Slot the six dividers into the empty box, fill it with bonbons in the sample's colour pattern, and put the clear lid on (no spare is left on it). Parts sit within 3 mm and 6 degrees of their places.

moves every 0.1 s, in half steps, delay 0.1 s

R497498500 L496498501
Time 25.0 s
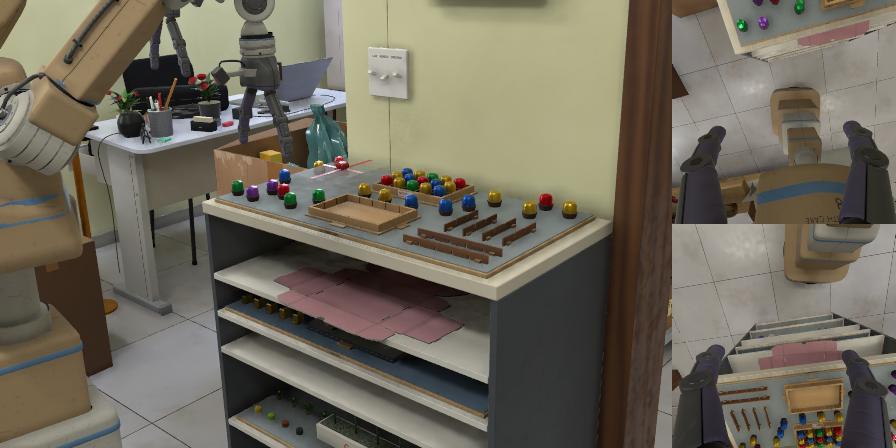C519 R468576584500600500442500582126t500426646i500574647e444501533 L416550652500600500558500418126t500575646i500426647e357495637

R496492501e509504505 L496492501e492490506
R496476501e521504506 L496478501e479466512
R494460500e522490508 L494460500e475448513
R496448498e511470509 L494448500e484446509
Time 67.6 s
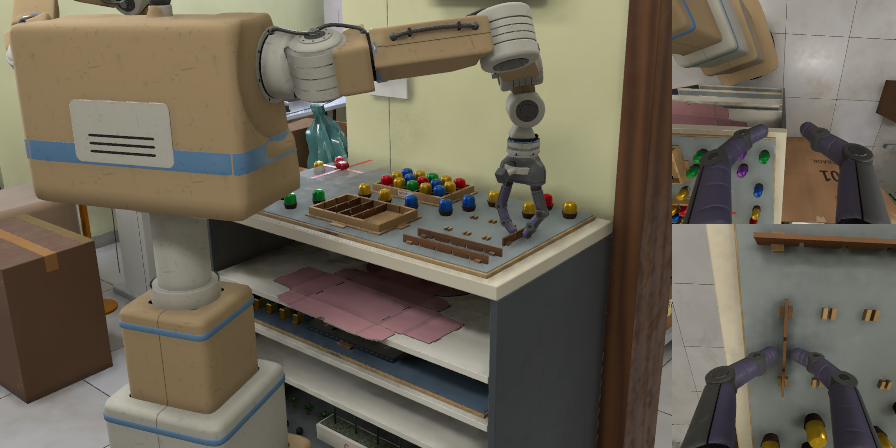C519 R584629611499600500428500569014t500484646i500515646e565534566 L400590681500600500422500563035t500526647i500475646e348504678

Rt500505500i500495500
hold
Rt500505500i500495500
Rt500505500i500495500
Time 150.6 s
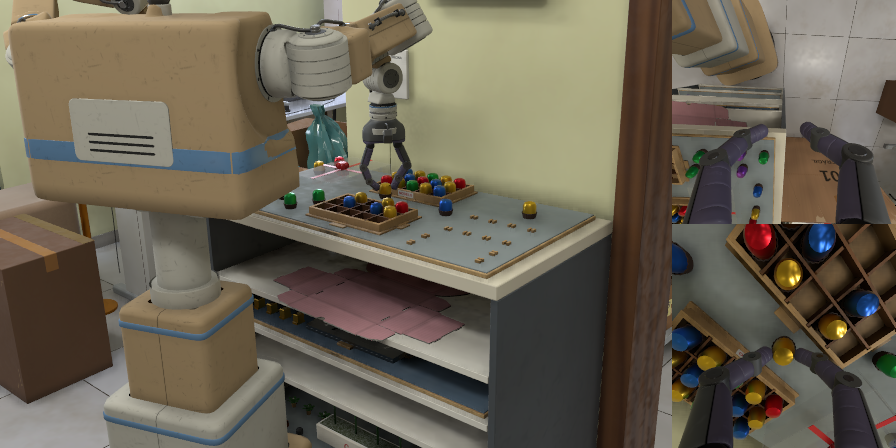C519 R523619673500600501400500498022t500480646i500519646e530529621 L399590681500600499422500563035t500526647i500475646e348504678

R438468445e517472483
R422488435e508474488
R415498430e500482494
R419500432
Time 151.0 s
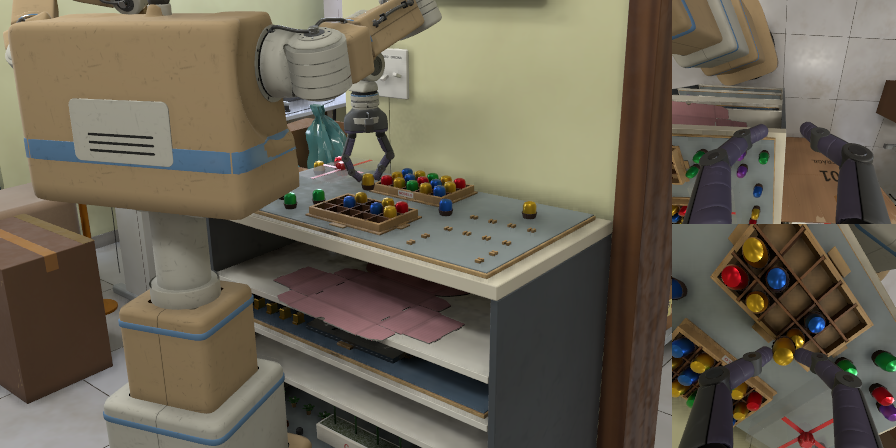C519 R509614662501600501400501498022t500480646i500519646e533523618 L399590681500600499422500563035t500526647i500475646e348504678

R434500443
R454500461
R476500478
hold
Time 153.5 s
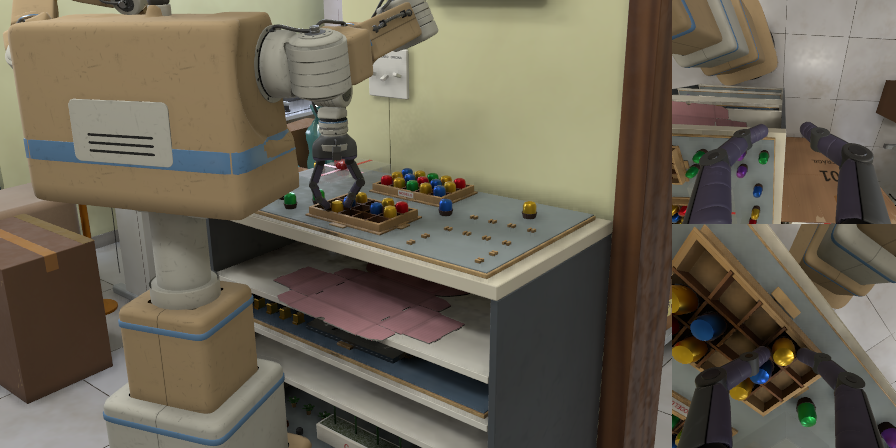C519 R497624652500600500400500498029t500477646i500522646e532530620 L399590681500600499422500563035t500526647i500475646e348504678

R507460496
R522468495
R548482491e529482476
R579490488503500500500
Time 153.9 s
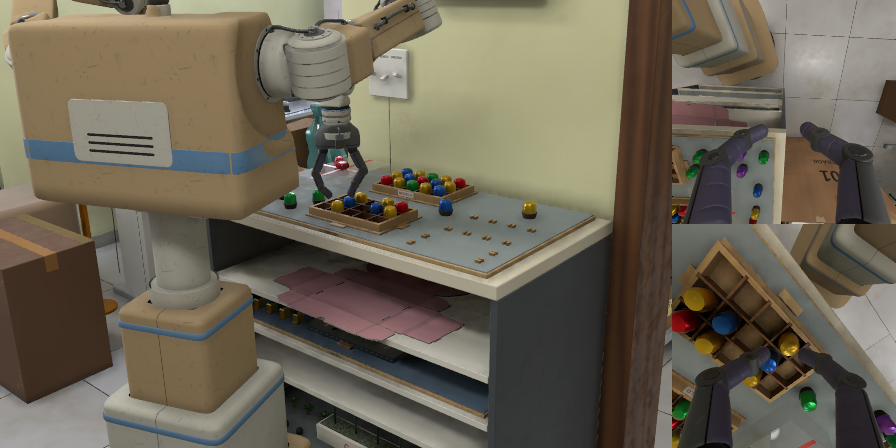C519 R501618652500600500400500498030t500477646i500523646e536525617 L399590681500600499422500563035t500526647i500475646e348504678

R601496483506500500500
R610498481
R612498481504500499500
R611498483504500499500
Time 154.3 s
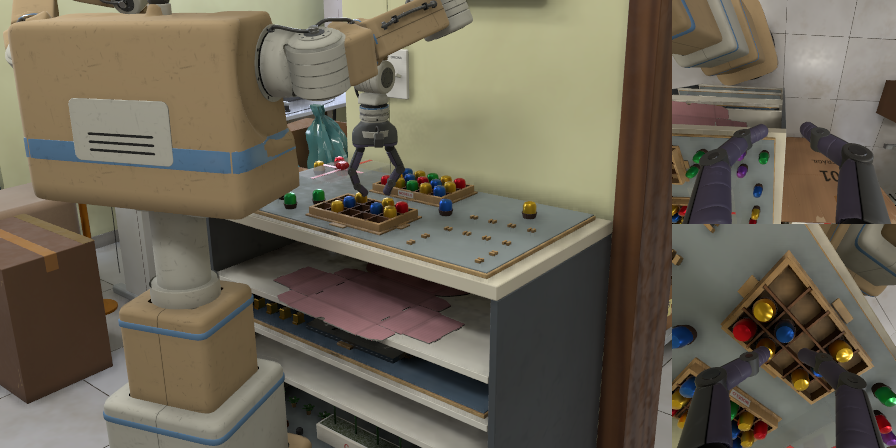C519 R523618649499600503400499498030t500477646i500523646e548525605 L400590681500600499422500563035t500526647i500475646e348504678

R614498483504502499500
R614498483504500499500e531500450
R614496483506500498500
R609496484506500498500
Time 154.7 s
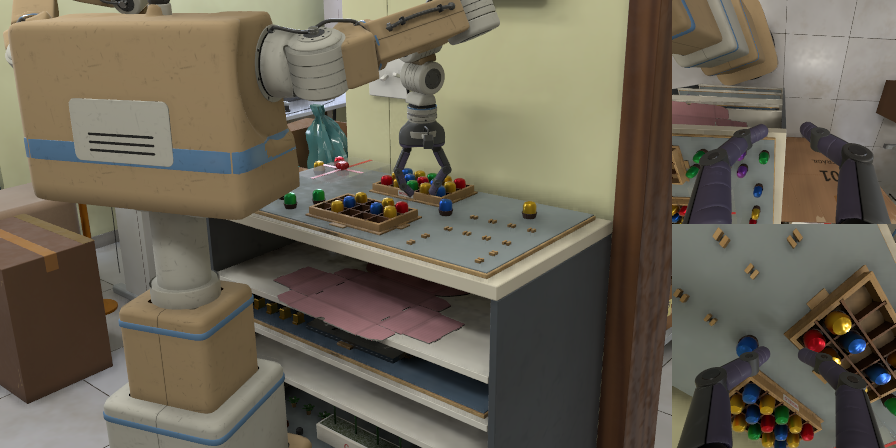C519 R546618646499600507400499498030t500477646i500523646e556525593 L400590681500600499422500563035t500526647i500475646e348504678

R611498483504500499500
R611498483504500499500
R609498484506500498500
R608496485506500498500e506524495
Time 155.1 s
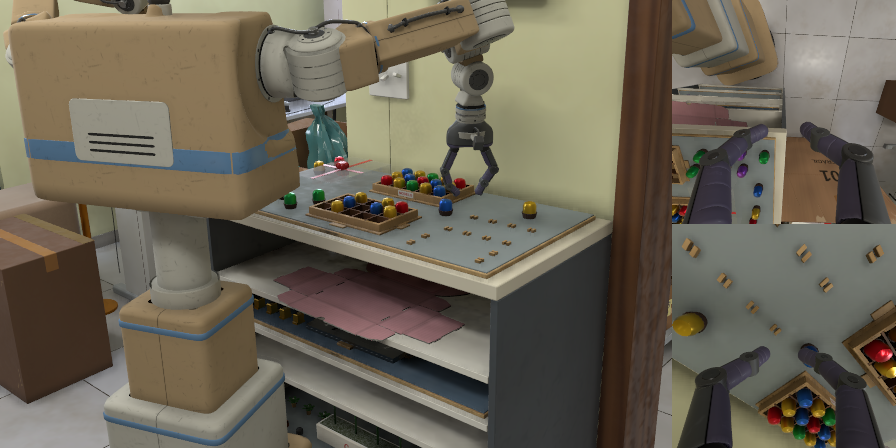C519 R570618643499599510400499498030t500477646i500523646e560527586 L400590681500600500422500563035t500526647i500475646e348504678

R609496484e502528509
R601498483504500499500
R586498488
R565498490503500497500
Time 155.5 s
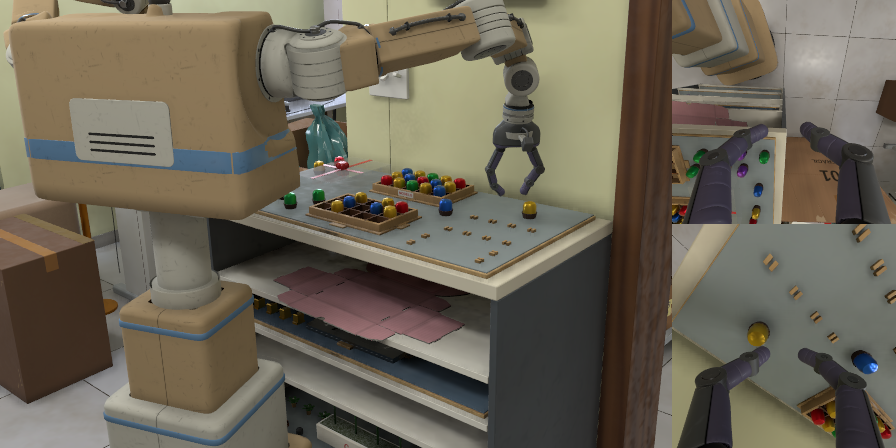C519 R591618640498599513400499498030t500476646i500523646e559532589 L400590681500600500422500563035t500526647i500475646e348504678

R536496496
R513496497
hold
R496496498
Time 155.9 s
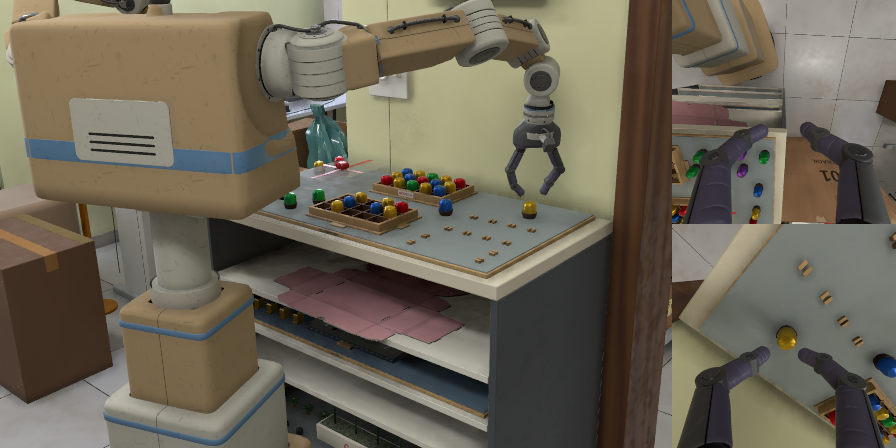C519 R597618640500599514400500498030t500477646i500523646e558534592 L400590681500600500422500563035t500526647i500475646e348504678

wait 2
R493514498t500497500i500502500
R492530496
R493534498
R493526498
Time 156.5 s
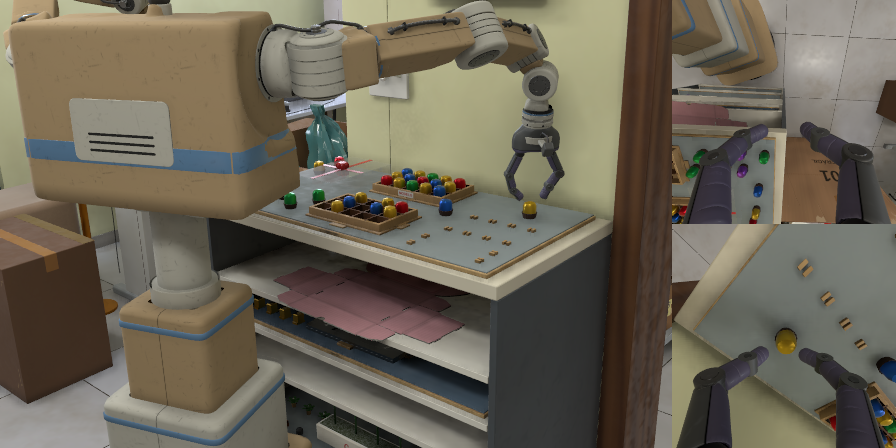C519 R596622640500599514400500498034t500474646i500525646e558537593 L400590681500600500422500563035t500526647i500475646e348504678

R496514498
hold
hold
hold
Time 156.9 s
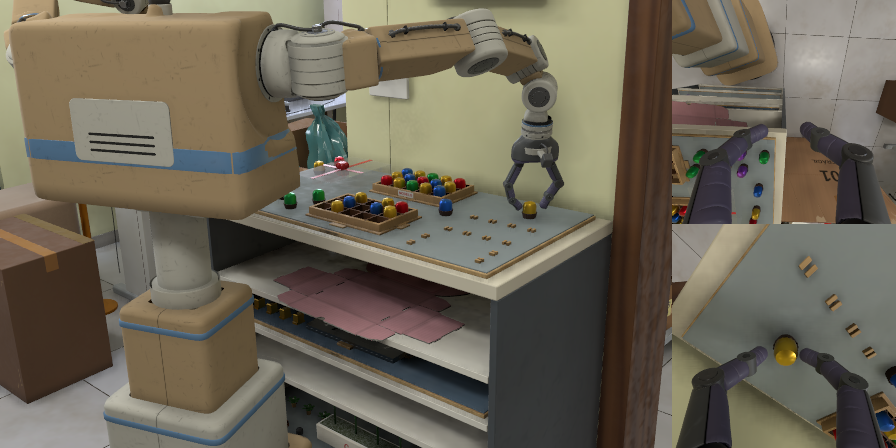C519 R596626640500599514400500498035t500474646i500525646e558538593 L400590681500600500422500563035t500526647i500475646e348504678

hold
hold
R492494499
hold
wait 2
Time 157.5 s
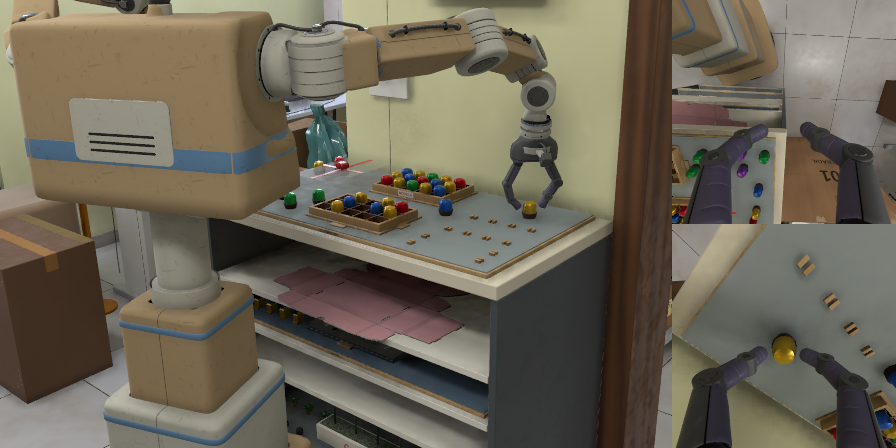C519 R596625640500599514400500498035t500474646i500525646e558538593 L400590681500600500422500563035t500526647i500475646e348504678

Rt500504500i500495500
hold
Rt500504500i500495500
Rt500504500i500495500
Rt500504500i500495500
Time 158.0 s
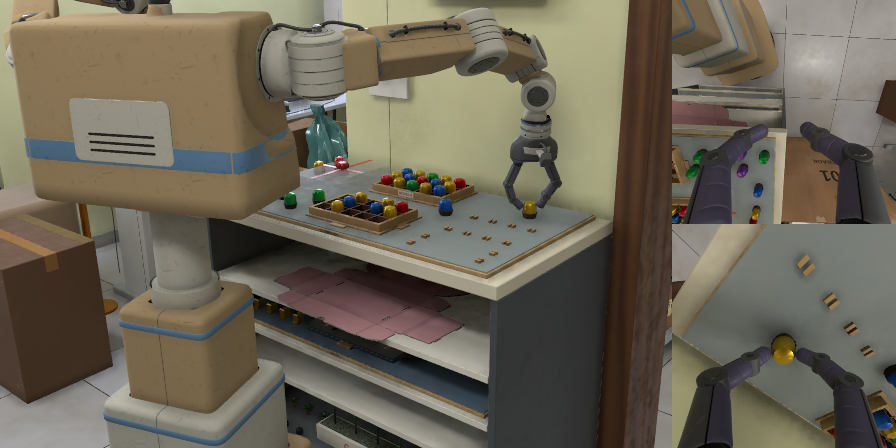C519 R596625640500599514400500498025t500478646i500520647e558538593 L400590681500600500422500563035t500526647i500475646e348504678

Rt500499500i500499499
Rt500502499i500494498
Rt500503499
R495484497t500504499
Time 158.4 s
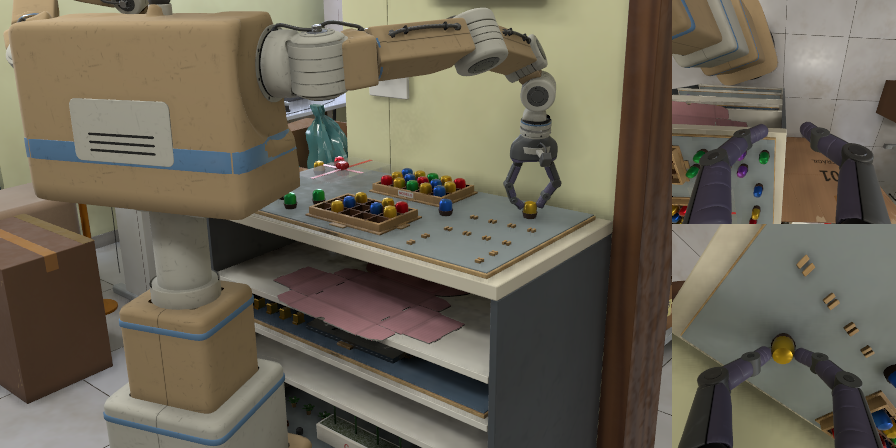C519 R596625640500599514400500498023t500478646i500518646e558538593 L400590681500600500422500563035t500526647i500475646e348504678

R495460497t500505499
R482442497
R456440498i500494499
R426454497i500494498
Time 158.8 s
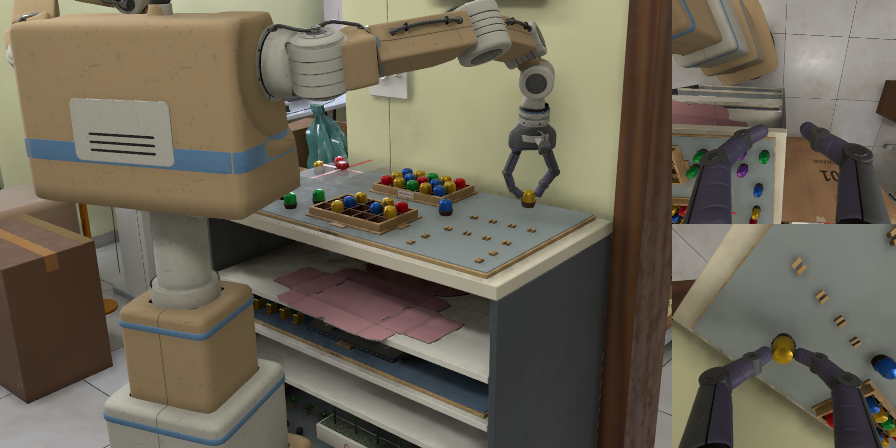C519 R592616640500599514400500498022t500480646i500518646e560532588 L400590681500600500422500563035t500526647i500475646e348504678

R398476497
R382490497
R377496496
R375498498
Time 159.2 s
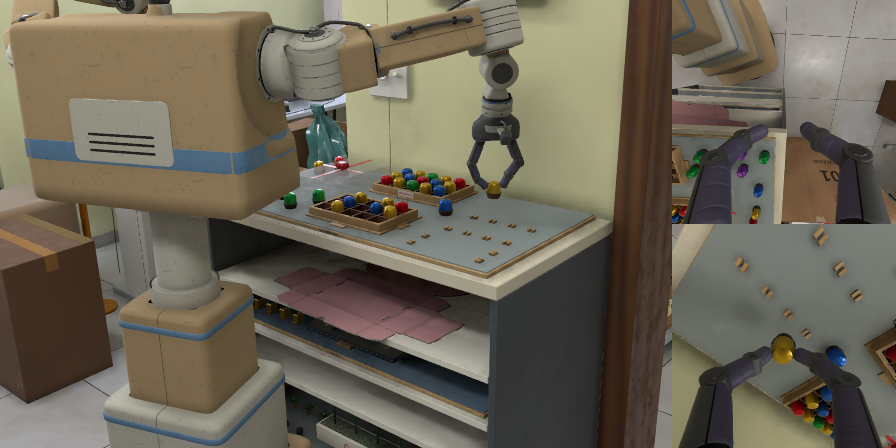C519 R571613640501599514400501498022t500479646i500518646e563530579 L400590681500600499422500563035t500526647i500475646e348504678

R375500498
R378500498500500503500
R377500496e487488534
R377500496e480484548
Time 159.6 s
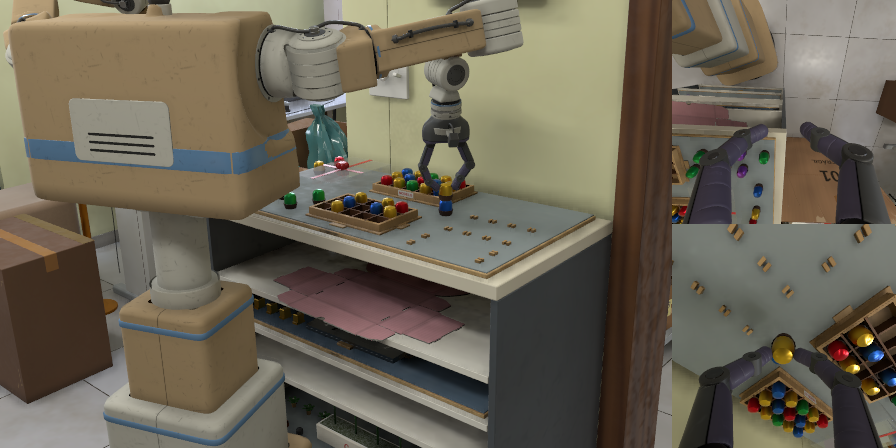C519 R546614640501599515400501498022t500479646i500518646e562529581 L400590681500600499422500563035t500526647i500475646e348504678

R377498496e477486556
R380500497e473490562
R385500497
R399500498
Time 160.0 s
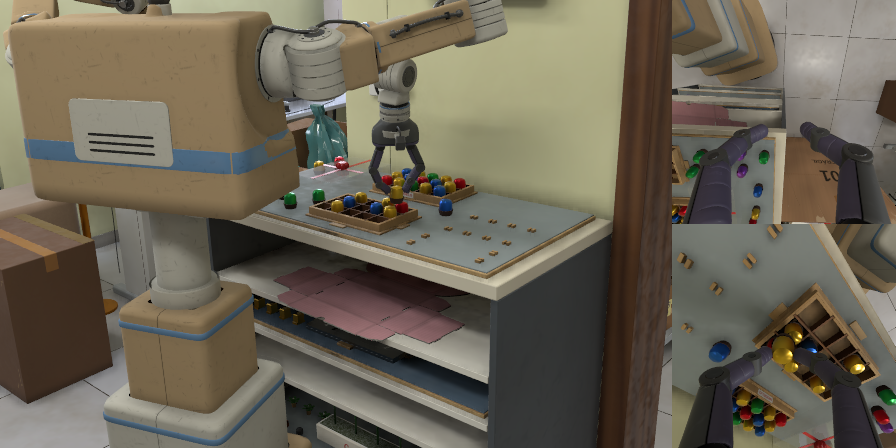C519 R522614639501599514400501498022t500479646i500518646e556526594 L400590681500600499422500563035t500526647i500475646e348504678

R421498496
R451498497
R477498498
hold
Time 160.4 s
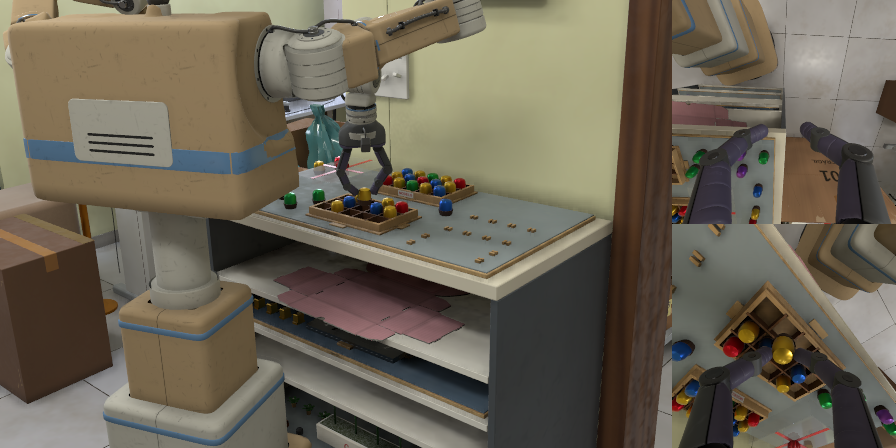C519 R510614639500599514400500498022t500479646i500518646e551526602 L399590681500600500422500563035t500526647i500475646e348504678

hold
hold
hold
R500498497
R503498497
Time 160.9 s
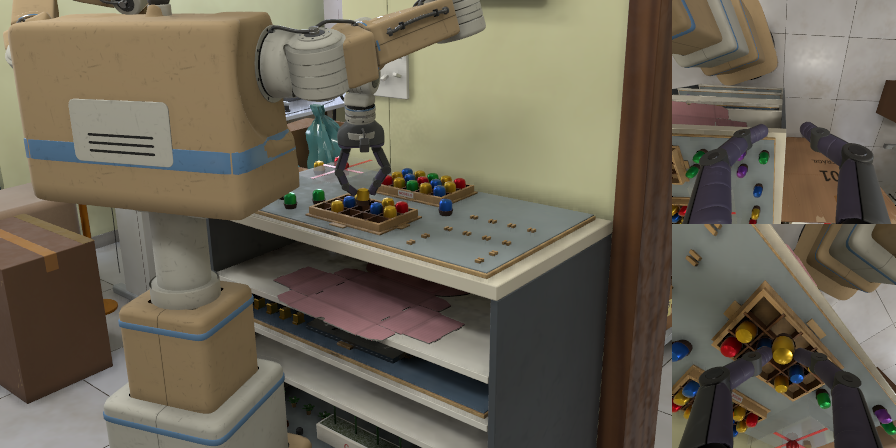C519 R510614639500599514400500498022t500479646i500518646e551526601 L400590681500600500422500563035t500526647i500475646e348504678

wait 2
R499498498
hold
R499506498
R497522497
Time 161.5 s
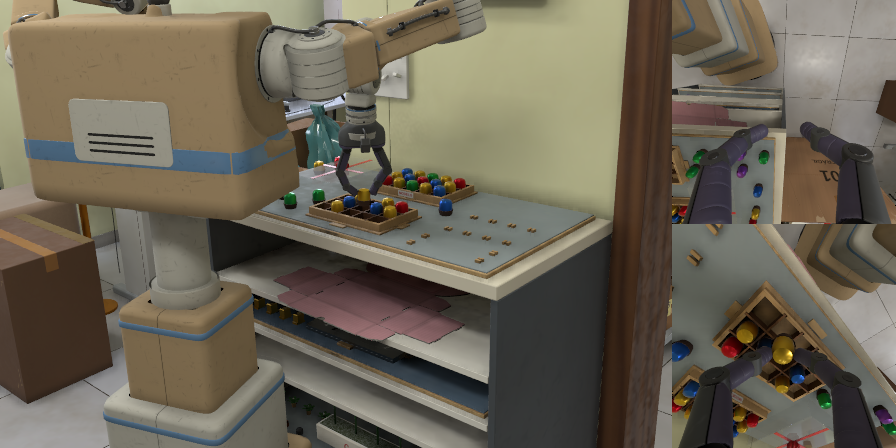C519 R510614639500599514400500498022t500479646i500518646e551526601 L400590681500600500422500563035t500526647i500475646e348504678

R497536497
R497536497
R500532497
R499522498
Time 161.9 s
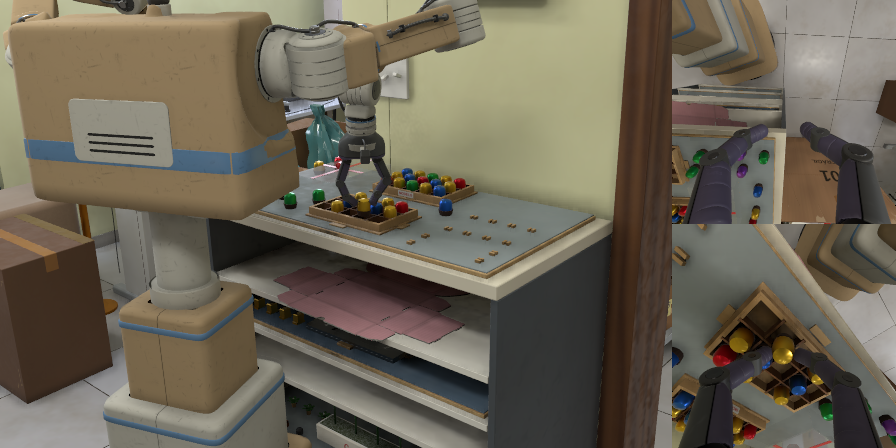C519 R510621639500599514400500498022t500479646i500518646e551532603 L400590681500600500422500563035t500526647i500475646e348504678

R499514498
hold
R499500496
hold
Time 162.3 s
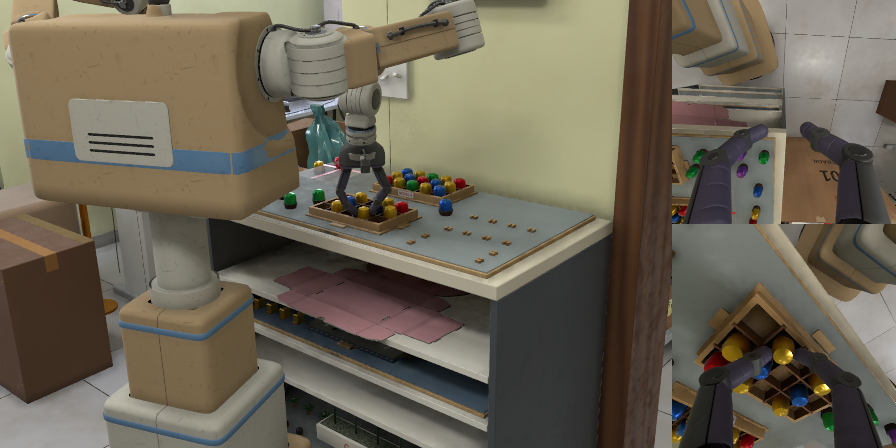C519 R510624639500599514400500498022t500479646i500518646e551533603 L400590681500600500422500563035t500526647i500475646e348504678

hold
Rt500503499i500497499
Rt500501500i500499500
Rt500498500i500502500
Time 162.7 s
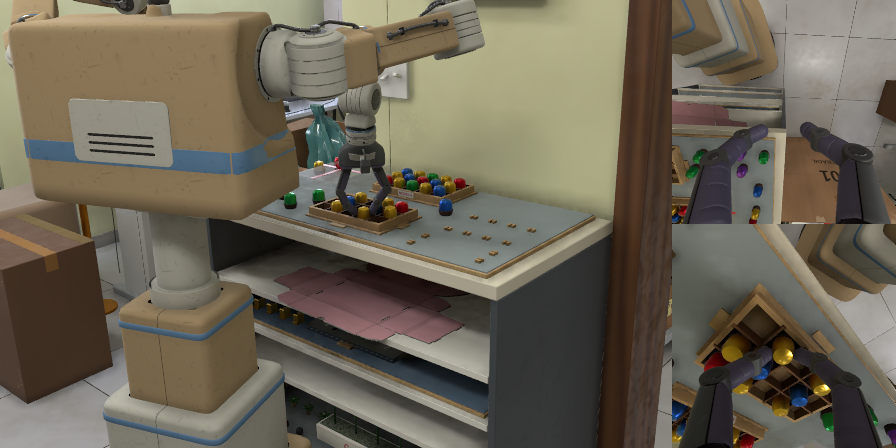C519 R510624639500599514400500498022t500480646i500519646e551533603 L400590681500600499422500563035t500526647i500475646e348504678

Rt500496500i500503500
hold
Rt500499500i500502500
R499488498i500502500
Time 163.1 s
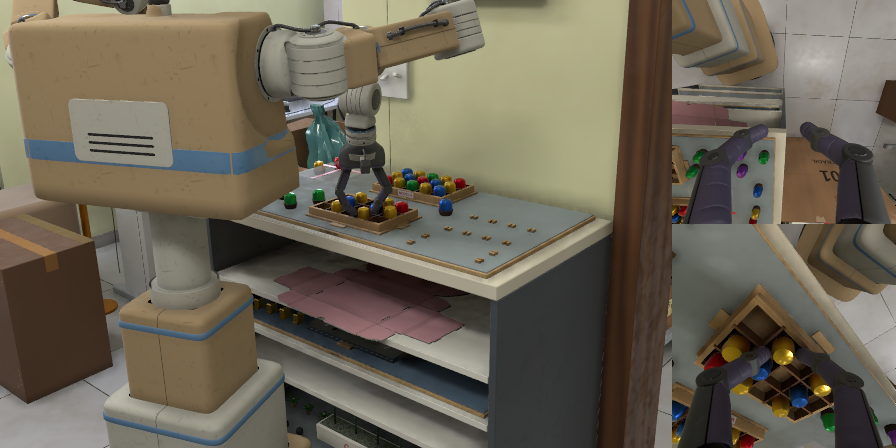C519 R510624639500599514400500498028t500476646i500521646e551533603 L400590681500600499422500563035t500526647i500475646e348504678

R499468498
R508458501
R526468507497500500500i500501500
R554482512494500500500
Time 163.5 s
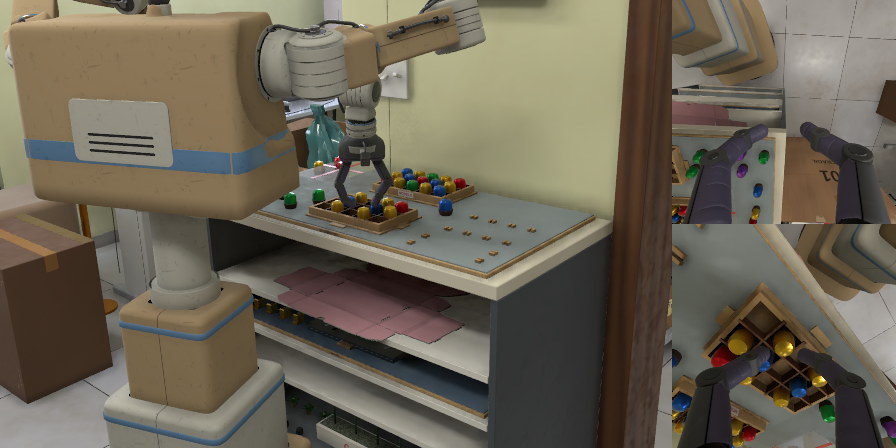C519 R511619639500599514400500498030t500476646i500523646e552530601 L399590681500600500422500563035t500526647i500475646e348504678

R584492519493500501500e517492470
R604496525490500501500
R613498528492500499500
R615498528490500498500
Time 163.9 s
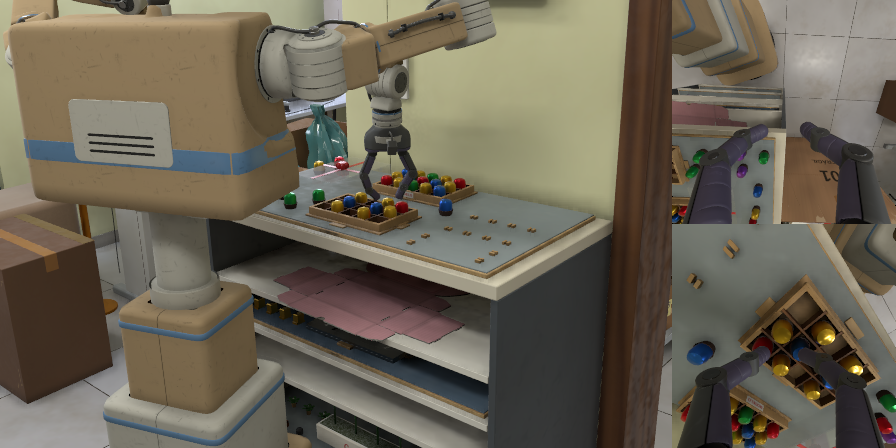C519 R529618644499600508400499498030t500476646i500523646e555529596 L400590681500600500422500563035t500526647i500475646e348504678

R610498525490500498500
R597498523492500499500
R572498518494500500500
R546498511497500497500
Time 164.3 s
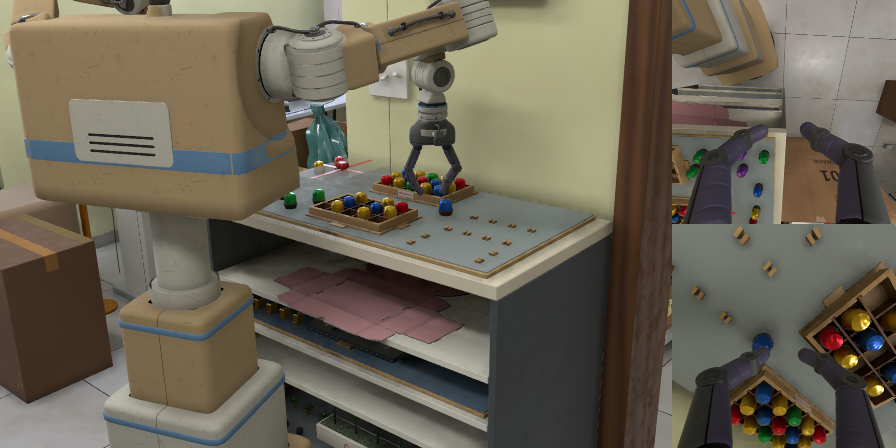C519 R551618649498600501400498498030t500476646i500523646e554529598 L400590681500600500422500563035t500526647i500475646e348504678

R519496505
hold
hold
hold
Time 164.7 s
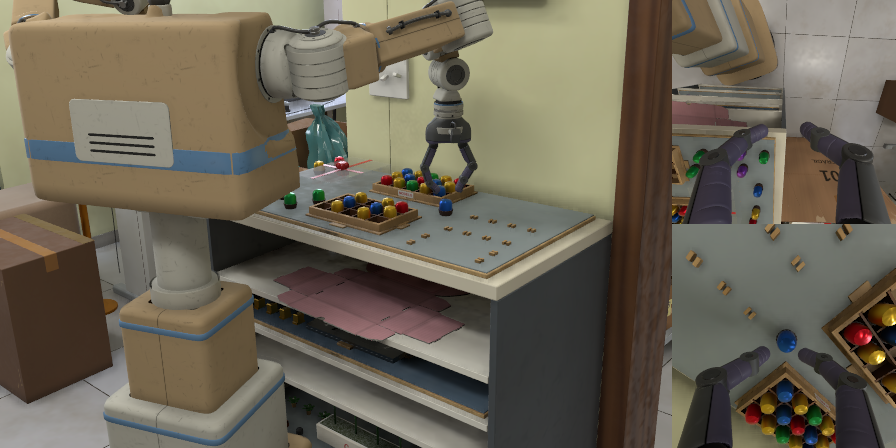C519 R555618650500600500400500498030t500476646i500523646e553529599 L400590681500600500422500563035t500526647i500475646e348504678

hold
hold
R496498498
R495498497
hold
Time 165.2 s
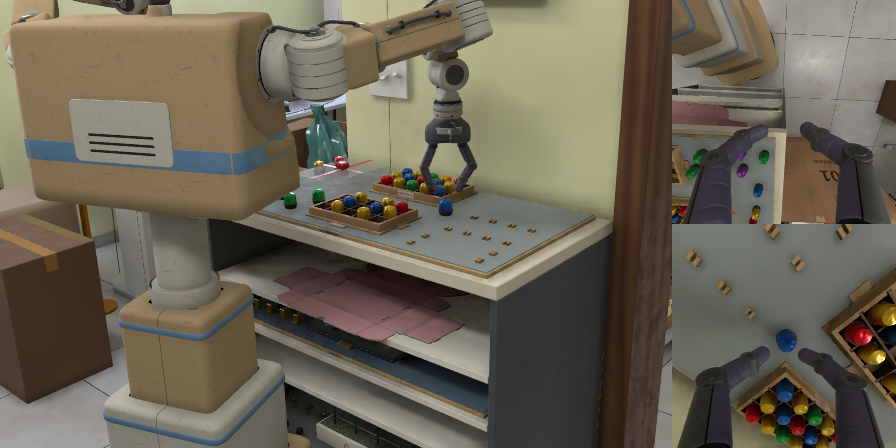C519 R555618651500600501400500498030t500476646i500523646e553529599 L400590681500600500422500563035t500526647i500475646e348504678

hold
hold
R497514497t500498500i500502500
R496530498
R496536498t500498500
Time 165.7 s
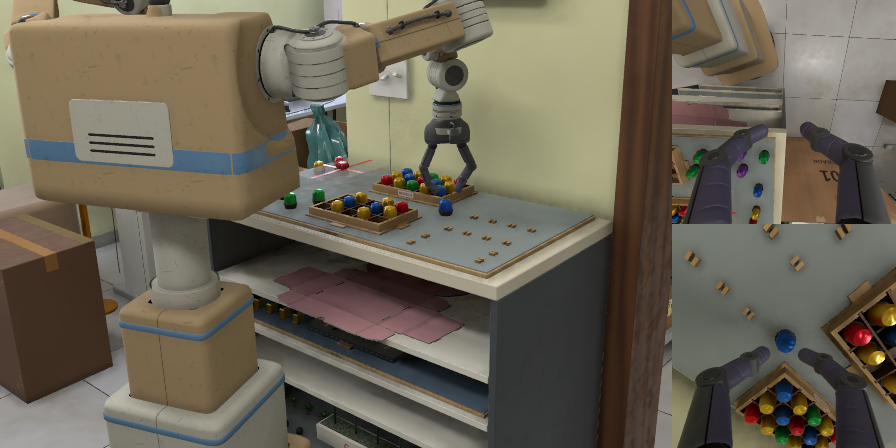C519 R554620650500600500400500498032t500475646i500524646e553531600 L400590681500600500422500563035t500526647i500475646e348504678

R499528498
R499516498500500500500
hold
hold
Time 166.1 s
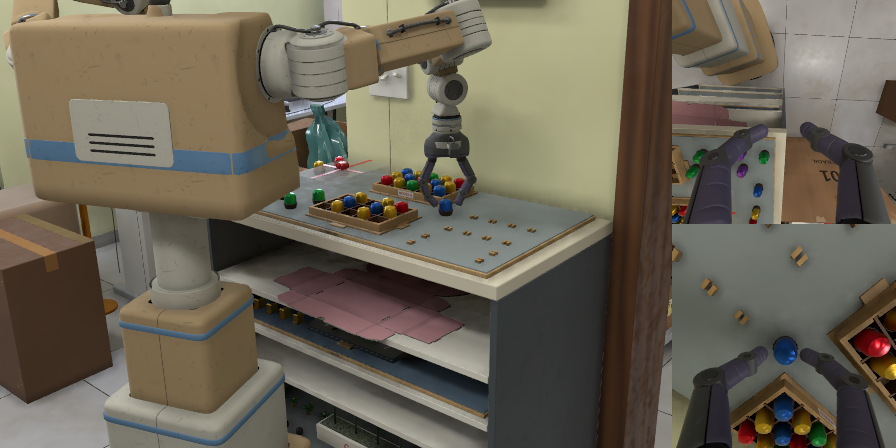C519 R554626651500600500400500498034t500474646i500525647e553534601 L400590681500600500422500563035t500526647i500475646e348504678

R497496497
Rt500504500i500495500
hold
Rt500504500i500495500
Rt500504500i500495500
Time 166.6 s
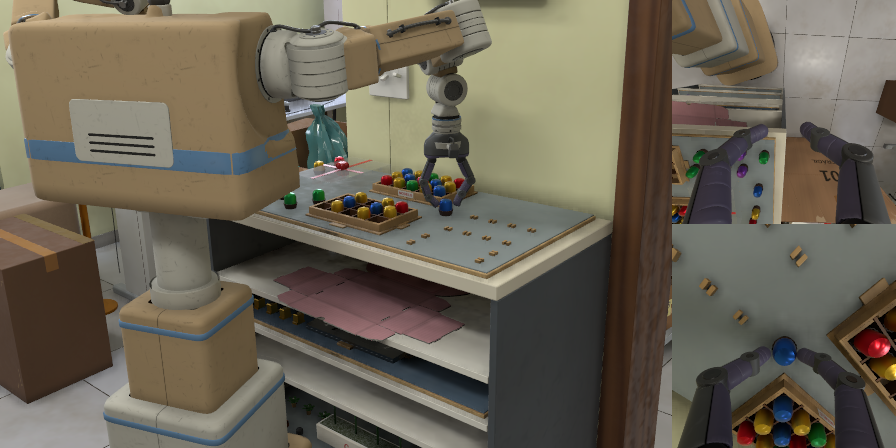C519 R554626651500600500400500498026t500478646i500521647e553534601 L400590681500600500422500563035t500526647i500475646e348504678

Rt500504500i500495500
Rt500501500i500497499
Rt500503498i500493497
hold
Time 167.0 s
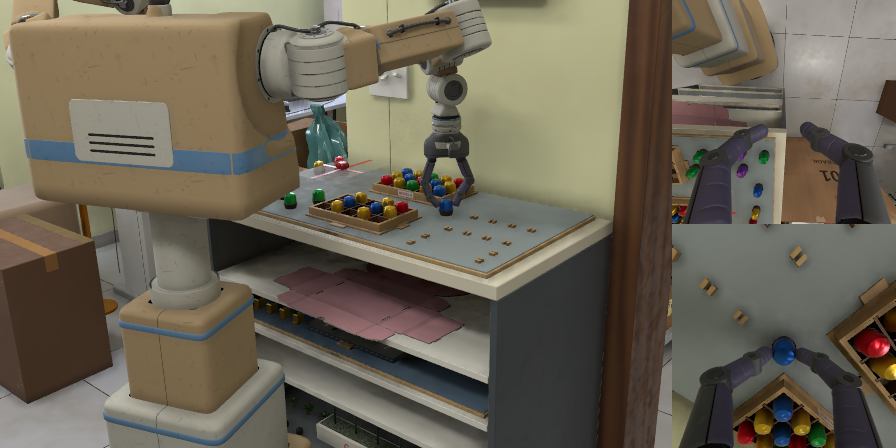C519 R554625651500600500400500498024t500479646i500519646e553534601 L400590681500600500422500563035t500526647i500475646e348504678

R497494497t500506498i500493498
R497474497i500494499
R495452497
R481444490t500504499i500493498e498462494
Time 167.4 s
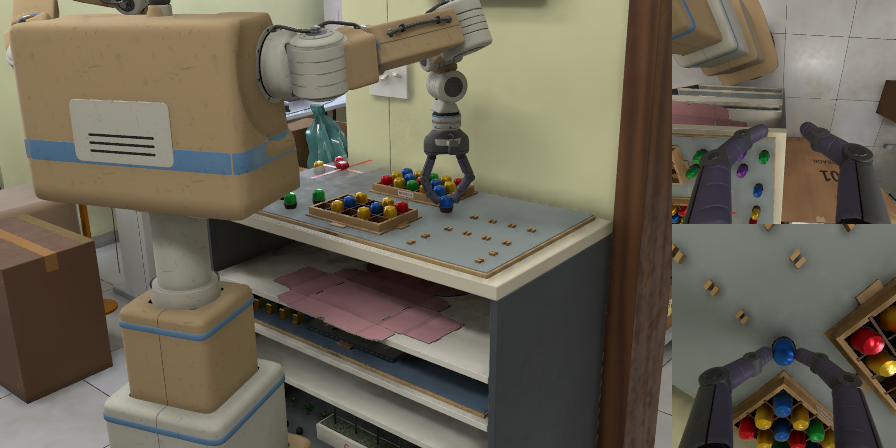C519 R554621650500600500400500498022t500480645i500519647e553531600 L400590681500600500422500563035t500526647i500475646e348504678

R462448480
R436464468e503466485
R414484457e503478487
R405496452
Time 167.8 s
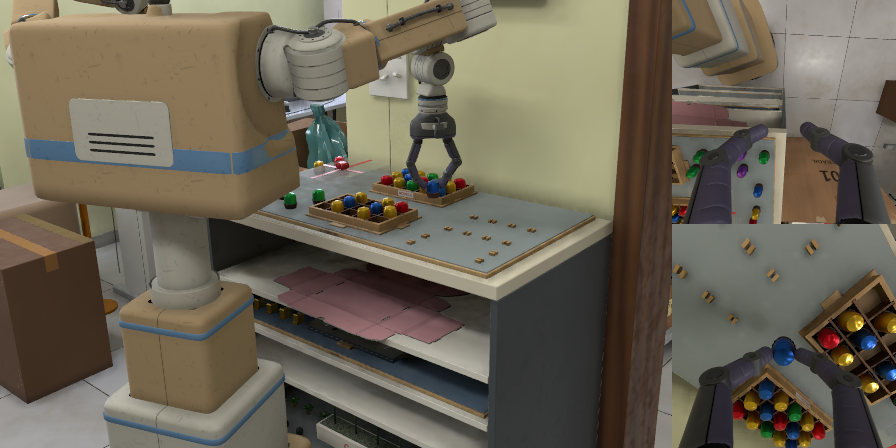C519 R542614645500600501400500498022t500480645i500519647e554524596 L400590681500600499422500563035t500526647i500475646e348504678

R402500452
R407500455e491490511
R416500459e484484519
R432500466e484486519
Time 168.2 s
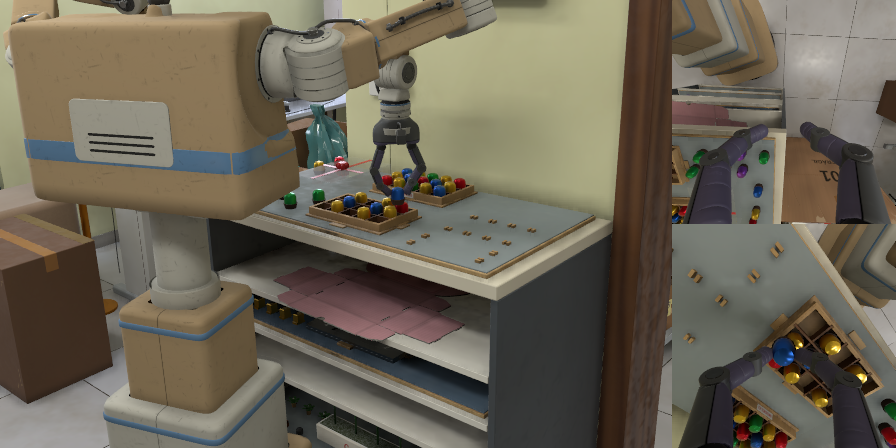C519 R524614635501600501400501498022t500480645i500519647e553522597 L400590681500600499422500563035t500526647i500475646e348504678

R453498475e487496516
R476498487
hold
hold
